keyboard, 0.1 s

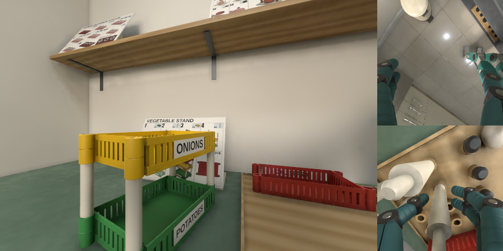R 630 154 366, 2 100 -1, -68 0 -74, 35, tips 0 -27 146, 12 26 146, -12 25 147. L -528 -29 -187, 0 100 0, 91 0 41, 126, tips 0 75 145, 12 -74 147, -12 -74 147. Base. Head -24 0. Camera 1087, 0 0 100, 100 0 0

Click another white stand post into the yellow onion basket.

R> f2
